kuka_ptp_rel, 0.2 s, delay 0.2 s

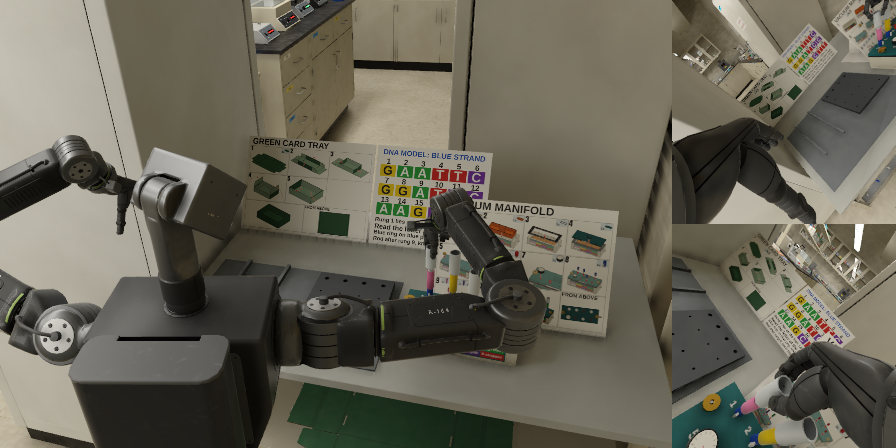R joints 76 89 -66 109 82 -61 18, 491 -425 1026, 5 2 -100, 100 7 5, 18, tips 12 25 104, 20 55 105, 5 55 105, -8 33 51, -16 31 48. L joints 145 68 -107 126 106 -75 35, 399 205 1173, 0 0 -100, -91 42 0, 81, tips 13 10 103, 18 -89 104, 3 -90 105, -11 -90 102, -24 -88 86. Torso joints 683. Base. Camera -674 -291 1780, 86 6 -50, 5 -100 -4

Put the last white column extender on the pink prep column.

R: PTP_REL {A1 -0.04, A2 0.08, A3 -0.01, A4 0.22, A5 -0.07, A6 0.03, A7 0.17}
R: GRIP(3.0)
